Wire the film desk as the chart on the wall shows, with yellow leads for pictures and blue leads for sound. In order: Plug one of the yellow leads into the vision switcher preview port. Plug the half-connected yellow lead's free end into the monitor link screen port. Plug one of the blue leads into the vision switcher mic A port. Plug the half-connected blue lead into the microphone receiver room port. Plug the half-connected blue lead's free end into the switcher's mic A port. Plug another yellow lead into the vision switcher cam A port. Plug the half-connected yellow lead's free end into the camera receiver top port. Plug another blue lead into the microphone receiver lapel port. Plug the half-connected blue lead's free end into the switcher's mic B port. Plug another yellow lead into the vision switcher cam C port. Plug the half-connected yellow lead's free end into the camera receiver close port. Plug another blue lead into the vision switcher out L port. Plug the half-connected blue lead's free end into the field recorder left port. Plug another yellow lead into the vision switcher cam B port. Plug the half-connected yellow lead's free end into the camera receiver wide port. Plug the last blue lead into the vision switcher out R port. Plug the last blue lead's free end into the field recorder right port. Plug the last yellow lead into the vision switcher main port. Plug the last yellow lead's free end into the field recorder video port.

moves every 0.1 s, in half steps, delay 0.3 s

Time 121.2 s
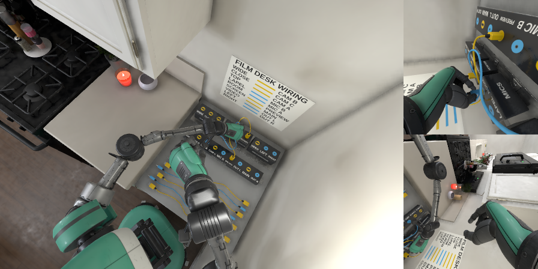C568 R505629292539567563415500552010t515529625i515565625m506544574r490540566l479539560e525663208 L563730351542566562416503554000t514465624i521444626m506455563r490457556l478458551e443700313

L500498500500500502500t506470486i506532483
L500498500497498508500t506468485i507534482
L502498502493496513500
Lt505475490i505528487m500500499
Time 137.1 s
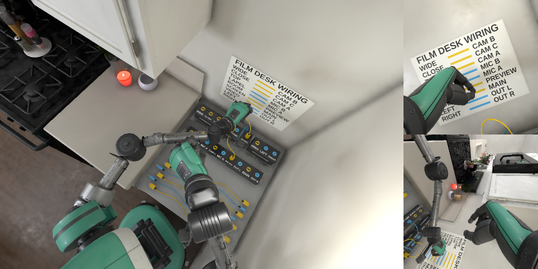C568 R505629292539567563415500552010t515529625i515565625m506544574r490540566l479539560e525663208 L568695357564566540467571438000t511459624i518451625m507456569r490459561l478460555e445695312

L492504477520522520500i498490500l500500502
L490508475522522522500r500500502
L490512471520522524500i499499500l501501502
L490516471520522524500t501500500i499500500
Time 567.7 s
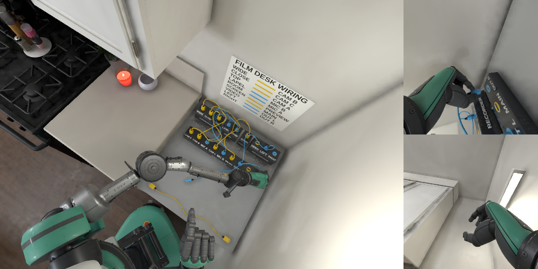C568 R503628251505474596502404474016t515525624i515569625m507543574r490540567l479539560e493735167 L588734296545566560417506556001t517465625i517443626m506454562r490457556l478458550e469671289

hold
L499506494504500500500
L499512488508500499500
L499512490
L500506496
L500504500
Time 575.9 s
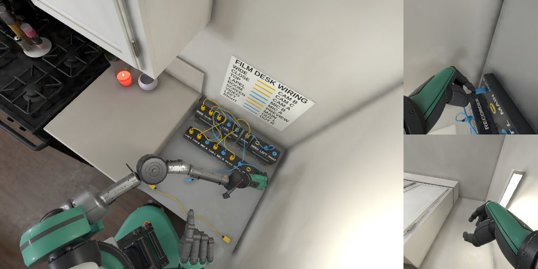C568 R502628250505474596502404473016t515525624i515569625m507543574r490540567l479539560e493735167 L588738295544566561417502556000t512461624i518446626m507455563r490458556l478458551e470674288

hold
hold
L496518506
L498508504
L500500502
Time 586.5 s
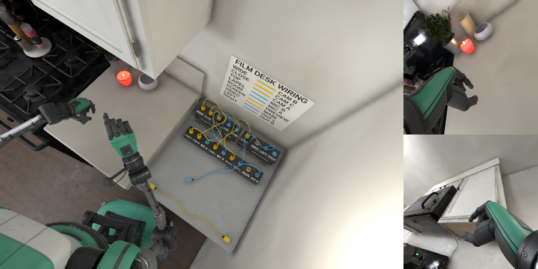C568 R438662327455503589505400506016t515525624i515569625m507543574r490540567l479539560e482742226 L387722359500600500474500403009t515470624i515435625m506457574r490460566l479461560e308694294

R664642434419510533500e549460392
R638616413425508534500e547448400
R613586403429506534500e546438412
R587554401435506533500e544430425
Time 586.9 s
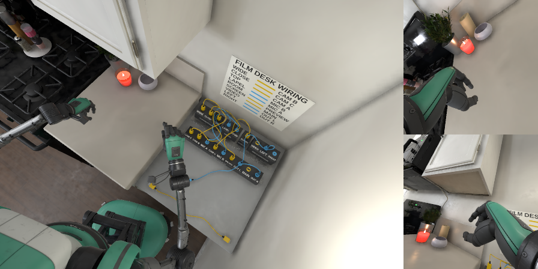C568 R480697330463545582516417553016t515525624i515569625m507543574r490540567l479539560e498736205 L387722359500600500474500403009t515470624i515435625m506457574r490460566l479461560e308694294

R564528407443504529500e541428439
R541510419452502524500e536430455
R524496434458500521500e531436468
R512490449466498517500e526444480
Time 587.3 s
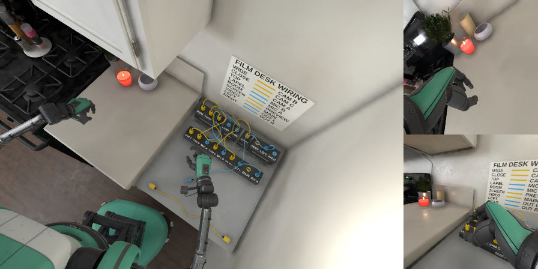C568 R505716310453569554535458584016t515525624i515569625m507543574r490540567l479539560e507724186 L387722359500600500474500403009t515470624i515435625m506457574r490460566l479461560e308694294

R505490462475498514500e519456488
R502492474481498508500e513470493
R499496486490498505500e508484499
hold
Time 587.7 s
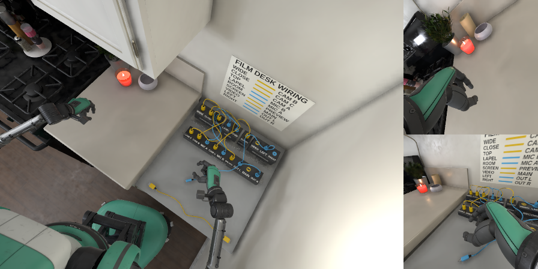C568 R511716295442574533539490591016t515525624i515569625m507543574r490540567l479539560e513711178 L387722359500600500474500403009t515470624i515435625m506457574r490460566l479461560e308694294

hold
hold
hold
R500518500500488500500i500501500
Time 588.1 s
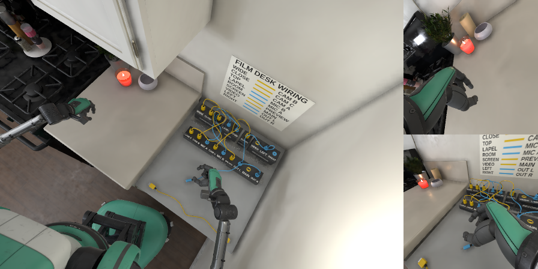C568 R511716291438574526539500592016t515525624i515569625m507543574r490540567l479539560e515707177 L387722359500600500474500403009t515470624i515435625m506457574r490460566l479461560e308694294

R500536502500476500500t500505499i500497500m499501499r500501499l500500499
R502554504500470500500t500502500i500499500m499501500l500501500
R502564504500466500500t500502500i500499500
R500570502500464500500t501506499i501495499m500500499r500500499l500500499
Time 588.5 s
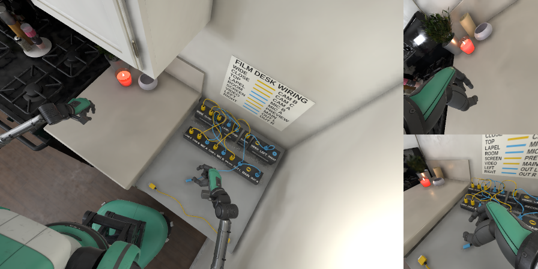C568 R511718291437574522533500594016t515525624i515569625m507543574r490540567l479539560e515707178 L387722359500600500474500403009t515470624i515435625m506457574r490460566l479461560e308694294

R500568502500464498500t500501500i500497500m500500501r500500501l500499500
R500568504500466498500t500502500i500498500m501500500r500499500
R500564504500466500500t500498501i499501501m500500501r500500501l500500501
R500552504500468500500t499500500i499500500
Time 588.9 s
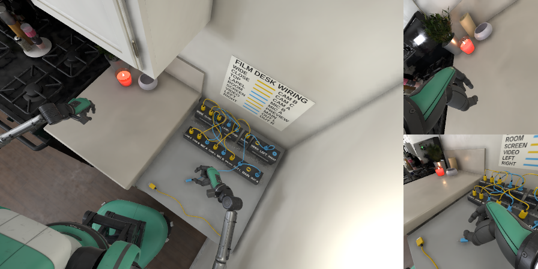C568 R511732291433574506509500600009t515531624i516566625m506544573r490540565l479539559e518706183 L387722359500600500474500403009t515470624i515435625m506457574r490460566l479461560e308694294

R500536504500474498500t500506499i500494499m500500499r500500499l500501499
R498520502500484498500t500499500i500498500m500500501r499500500l501500500
Rt500498500m500500501r499500500
hold
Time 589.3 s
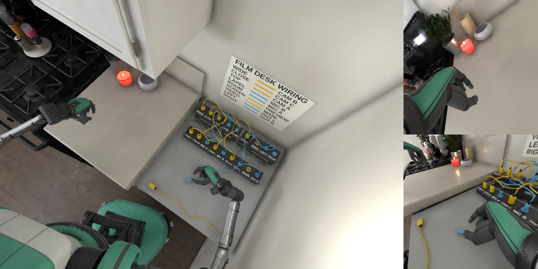C568 R511744291434574489485500599010t515530624i515565625m506543574r490540566l479539560e520707193 L387722359500600500474500403009t515470624i515435625m506457574r490460566l479461560e308694294

hold
Rr501500500
hold
hold
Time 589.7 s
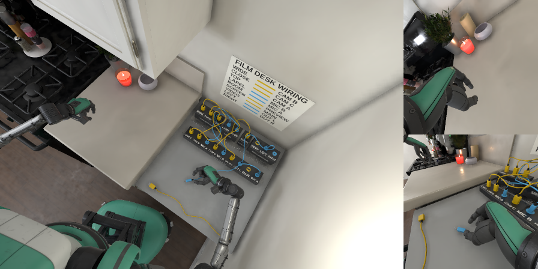C568 R511745291435575486480500598009t515530624i515564625m506543575r489540566l479539560e520709196 L387722359500600500474500403009t515470624i515435625m506457574r490460566l479461560e308694294

R492504497
R484510495502498500500e501498494
R482518495
R482524495500498502500
R484528497
R490526499500498500500
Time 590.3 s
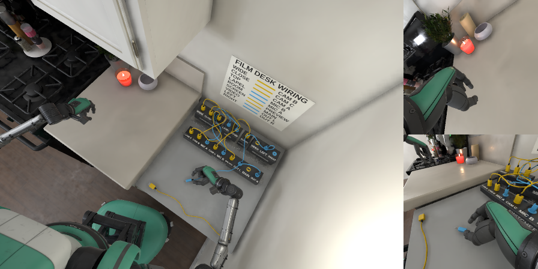C568 R509746291435575486479500598009t515529624i515564625m506543575r491540566l479539560e520708196 L387722359500600500474500403009t515470624i515435625m506457574r490460566l479461560e308694294

R494520499
R496512500
R498508498
hold
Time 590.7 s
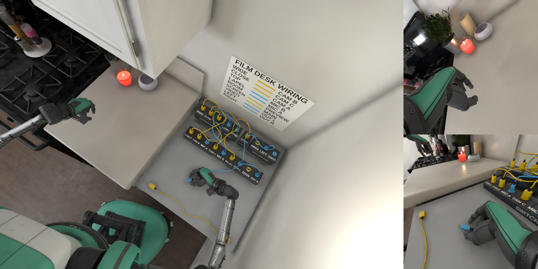C568 R507752290434574485478500598009t515529624i515564625m506543575r491540566l479539560e519711195 L387722359500600500474500403009t515470624i515435625m506457574r490460566l479461560e308694294

Rt498499501
Rt499503500i500495500
hold
Rt498504500i500495500
Rt498504500i500494500
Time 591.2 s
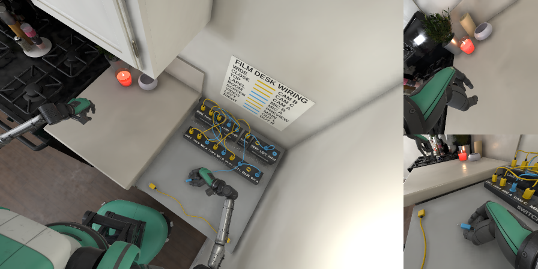C568 R506753290435574486478499598009t517530624i516564625m506543575r491540566l479539560e519711195 L387722359500600500474500403009t515470624i515435625m506457574r490460566l479461560e308694294

R500506498t498504500i500494500
Rt499505500i501493500
Rt499505498i501492497m500500499
Rt500517493i503480491m500500497r500500497l500500498
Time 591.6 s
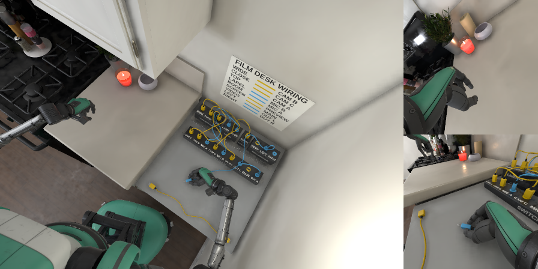C568 R506753290435574486478499598003t516533625i516559626m506543575r491540566l479539560e519711195 L387722359500600500474500403009t515470624i515435625m506457574r490460566l479461560e308694294

Rt502528487i506471484l500500497
Rt502532485i506469483m500500497r500500497
R500502498i506470484m500500497r500500497l501500497
R500494498t502531486m500500497
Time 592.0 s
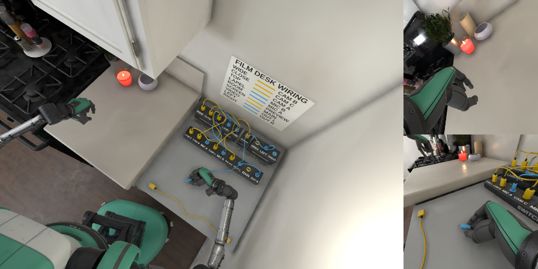C568 R506753290435574486478499598000t517534624i516556626m506544573r491540565l479539559e519711195 L387722359500600500474500403009t515470624i515435625m506457574r490460566l479461560e308694294

R500486498t502530486m500500497r499500497l501500498
R500476500t502528488i505473486m500500497r499500497l500500498
R498476500t501520492i503480491m500500497l500500498
R498478500t500514495i502486494m500500497r500501497l500500498
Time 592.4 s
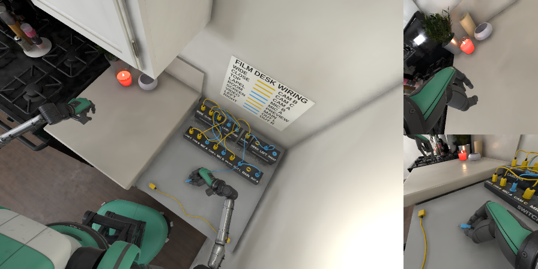C568 R506752290435574485478500598000t516535624i516556625m506544569r491540561l480539555e519711195 L387722359500600500474500403009t515470624i515435625m506457574r490460566l479461560e308694294

R500486500t501514495m500500497l500501498
Rt503514496i499485494
R500498500t504514496m500501498r500501499l500501499
hold
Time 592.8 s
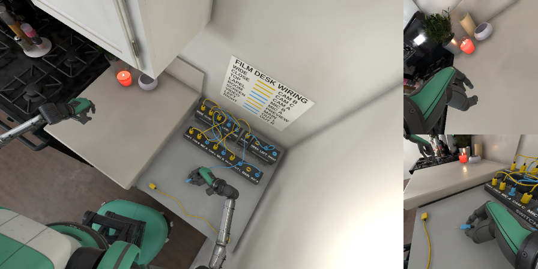C568 R506748290435574485478500598000t514535624i518557626m506544565r490540558l479539553e520709194 L387722359500600500474500403009t515470624i515435625m506457574r490460566l479461560e308694294

hold
Rt502515495r499502499l500501499
hold
hold
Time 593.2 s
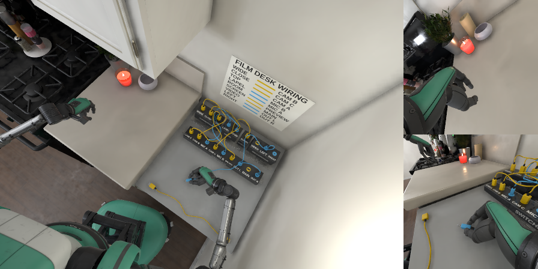C568 R506747290435574485478500598001t516535624i516556626m506545563r490541557l478541551e520709194 L387722359500600500474500403009t515470624i515435625m506457574r490460566l479461560e308694294

Re490520503
Re475546508
Re465562513
Re460562519 L500500500
R500498500e458558525
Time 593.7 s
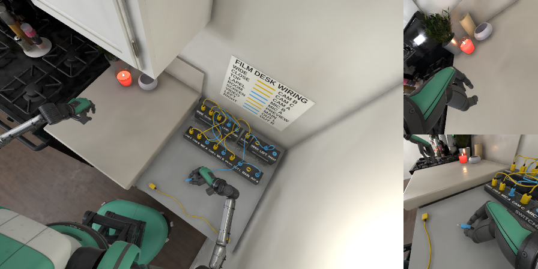C568 R506748290435574485478500598001t516535624i516556626m506545563r490543556l478542551e519710195 L387722359500600500474500403009t515470624i515435625m506457574r490460566l479461560e308694294

Re457554531
Rt502517494i503484494e455552534
R500500500t502516494i503485494e465538529
R500500500t502517494i503483494e483518515
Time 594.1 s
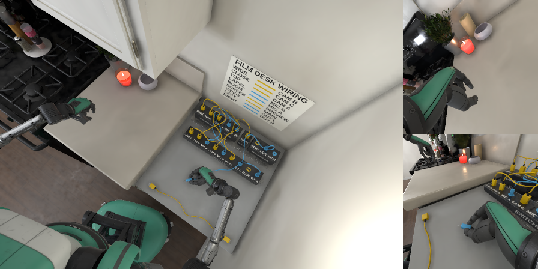C568 R506747290434574486478500598001t516535624i516556626m506545563r490543556l478542551e511723198 L387722359500600500474500403009t515470624i515435625m506457574r490460566l479461560e308694294

Rt502514495i502485494
hold
hold
Rt501515495
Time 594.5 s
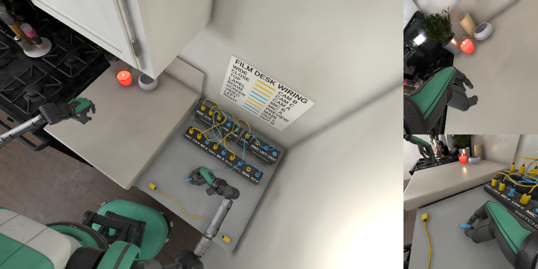C568 R506747290434574486478500598001t517535624i517557626m506545563r490543556l478542551e504731204 L387722359500600500474500403009t515470624i515435625m506457574r490460566l479461560e308694294

hold
R500496500 L500504500e506520501
Re504510500 L500514500e512548499
Re506520501 L502526500e518570500
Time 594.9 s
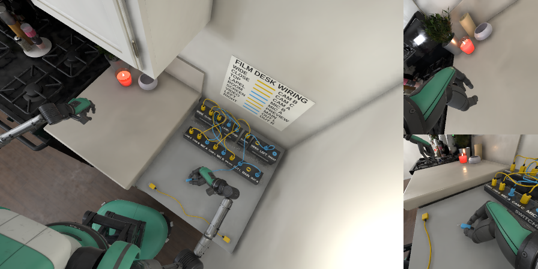C568 R506747290435574485478500598001t517535624i516556626m506545563r490543556l478542551e504731204 L387722359500600500474500403009t515470624i515435625m506457574r490460566l479461560e308694294

Re508526503 L500530500e518574502
R500500500e508528503 L500528500e520572502
Re506522502 L500520500e520562502
R500500498 Le520550500
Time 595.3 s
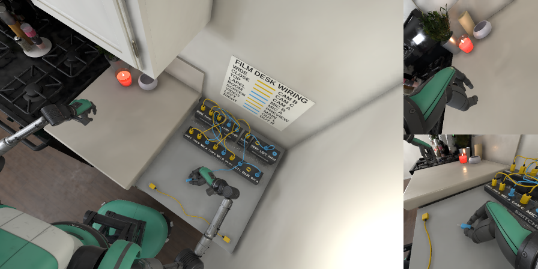C568 R506747290435574485478500598001t517535624i516556626m506545563r490543556l478542551e505733204 L387726359500600500474500403009t515470624i515435625m506457574r490460566l479461560e310702294

R500498498
L500498498e508512499
Le504504498
R500502500
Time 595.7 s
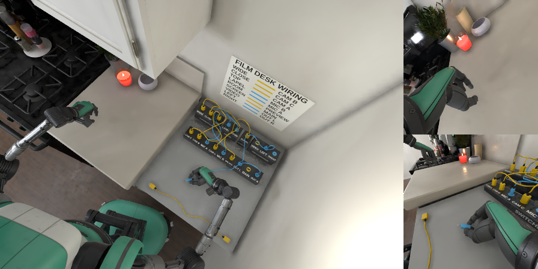C568 R506748290435574485478500598001t517535624i516556626m506545563r490543556l478542551e506738204 L387729359500600500475500403009t515470624i515435625m506457574r490460566l479461560e314716294

hold
R502494502500500496500
R510476503501502490500
R522458506502504480500
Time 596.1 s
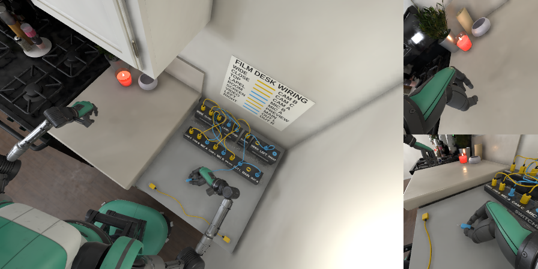C568 R506747290435574485478500598001t517535624i516556626m506545563r490543556l478542551e506738204 L387729359500600500475500403009t515470624i515435625m506457574r490460566l479461560e315717294

R537440511504504472500
R555430517505504466500
R570430522505506464500
R580436525505506464500
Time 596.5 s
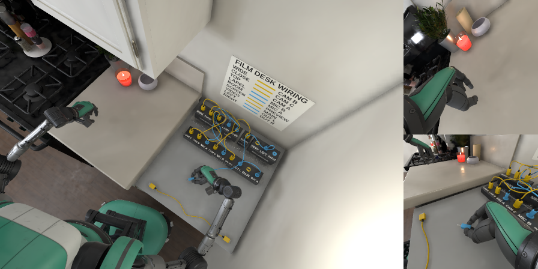C568 R510742291442581487480501598001t517535624i516556626m506545563r490543556l478542551e508735205 L387729359500600500475500403009t515470624i515435625m506457574r490460566l479461560e315717294

R586444527503506464500t501517494i503484494
R590450528503506464500t501520492i503481492
R592458530505506464500t502523491i504478490
R594464530505506464500t503525489i505475488
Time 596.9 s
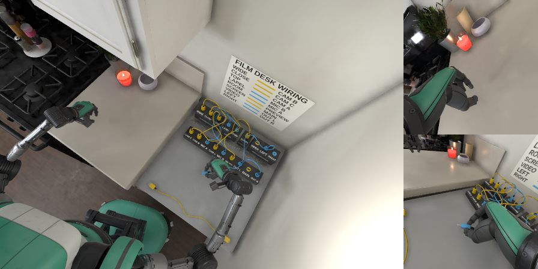C568 R523729295461592492483502599001t517535624i516556626m506545563r490543556l478542551e517724209 L387729359500600500475500403009t515470624i515435625m506457574r490460566l479461560e315717294

R594468530505506462500t503528487i506472486
R596472530505504462500t503530486i506469484
R598478532505504462500
R598484532505506464500
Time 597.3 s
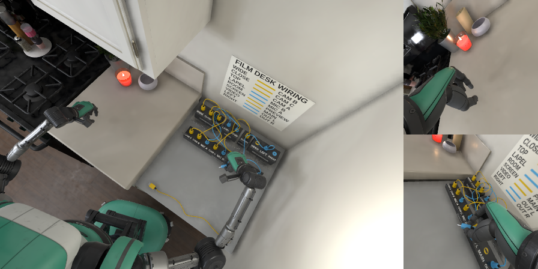C568 R546719303489599496488503599000t517536624i516556626m506545563r490543556l478542551e523712216 L387729359500600500475500403009t515470624i515435625m506457574r490460566l479461560e315717294

R597490534505506464500
R599496534505506462500
R599500534505504462500
R595506534505504462500
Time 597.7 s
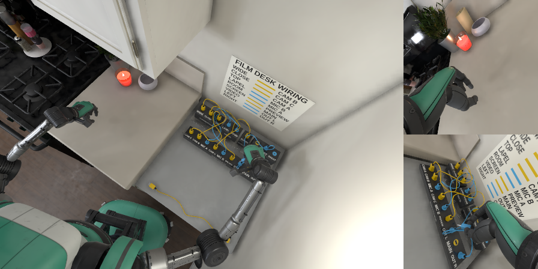C568 R568715309514599499493502600000t517536624i516556626m506545563r490543556l478542551e525705224 L387729359500600500475500403009t515470624i515435625m506457574r490460566l479461560e315717294

R588514531505506462500
R578522529505506460500
R570526526505504460500
R558532523505504462500
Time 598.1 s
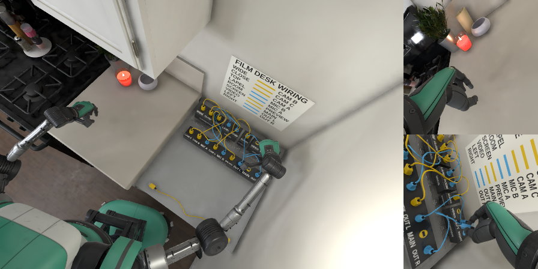C568 R590715316539592501497500600000t517536624i516556626m506545563r490543556l478542551e523699233 L387729359500600500475500403009t515470624i515435625m506457574r490460566l479461560e315717294

R544538520505506464500
R531542517505504468500
R521538512504502476500
R511532507501500486500t503528487i505471485
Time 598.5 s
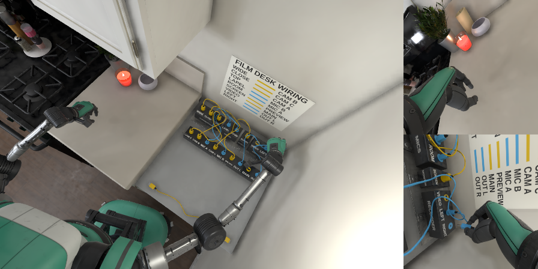C568 R605720321562579502501498600000t517536624i516556626m506545563r490543556l478542551e522699237 L387729359500600500475500403009t515470624i515435625m506457574r490460566l479461560e315717294

R506524504501500494500t501521492i504477490m500501499
R502516502t500514496i503483494r500501499l500501500
hold
Rt500515495
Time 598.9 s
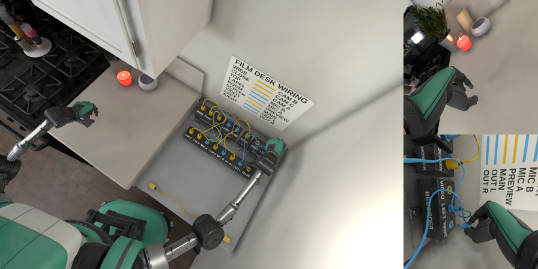C568 R610727323573569502502496600000t517536624i517556626m506545563r490543556l478542551e521704236 L387729359500600500475500403009t515470624i515435625m506457574r490460566l479461560e315717294

Rt501516495i501482493
hold
hold
hold
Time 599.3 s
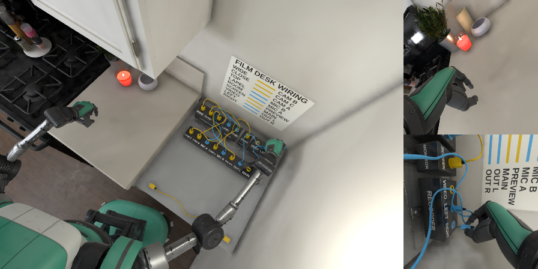C568 R610728323573568502502495600001t515535624i519556626m506546562r490544555l478542550e520705237 L387729359500600500475500403009t515470624i515435625m506457574r490460566l479461560e315717294

hold
R498502498510500499500
R498502496520500498500
R499504492526500498500t504518494i499482492m500499501r500500501
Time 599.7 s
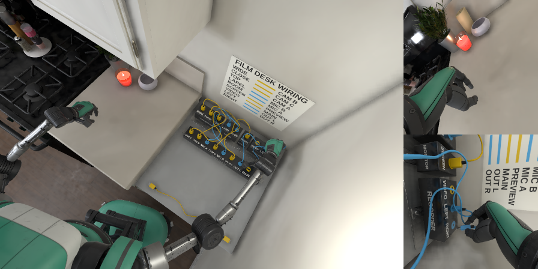C568 R610728323573569502502495600001t513535624i521555626m506546562r490544555l478542550e520705237 L387729359500600500475500403009t515470624i515435625m506457574r490460566l479461560e315717294

R497502492528498498500t503516495i498483493
R497502492526498498500t504518494i498482492
R499502494522498498500t504516495i499483493
R498502498514500499500l501499500
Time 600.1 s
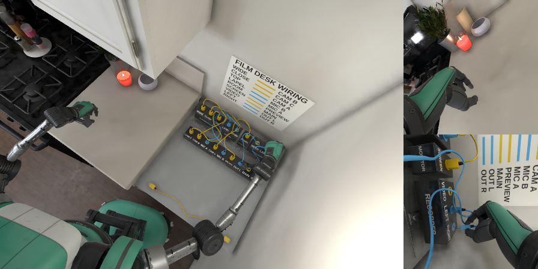C568 R610729322573567512502481598000t513535624i522555626m506545562r490544556l478542550e521709231 L387729359500600500475500403009t515470624i515435625m506457574r490460566l479461560e315717294

hold
hold
hold
R498504500494500499500
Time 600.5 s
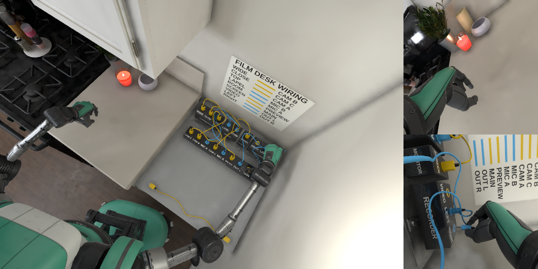C568 R609729322574564521501468595001t513534625i516555626m506545563r490544556l478542551e521713225 L387729359500600500475500403009t515470624i515435625m506457574r490460566l479461560e315717294

R498508500488500501500
R498508502490500501500
R498506500
hold
